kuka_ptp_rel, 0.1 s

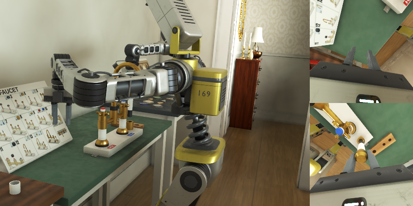R joints 118 55 -108 124 -74 86 6, 351 -199 214, -1 0 -100, 87 -49 0, 35. L joints 82 70 -74 114 -89 99 -30, 389 313 181, -1 0 -100, -96 -28 1, 35. Torso joints 402. Base. Camera -290 1269 502, 32 -92 -20, -94 -34 6

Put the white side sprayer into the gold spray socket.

R: GRIP(0.0)
